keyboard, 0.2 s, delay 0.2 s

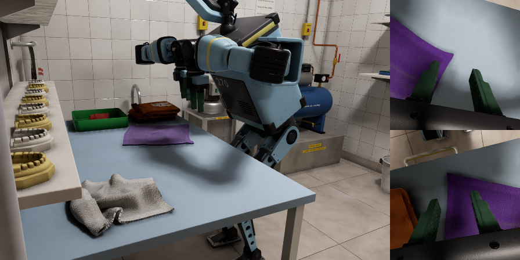R -33 227 1291, 11 99 6, 44 1 -90, 42. L 15 227 1068, 8 100 4, 46 0 -89, 42. Base. Camera 1129, 1 28 96, 100 -3 0

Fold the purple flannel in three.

R> d1 f9 q7 j1 L> a3 f9 w2 q7 j1
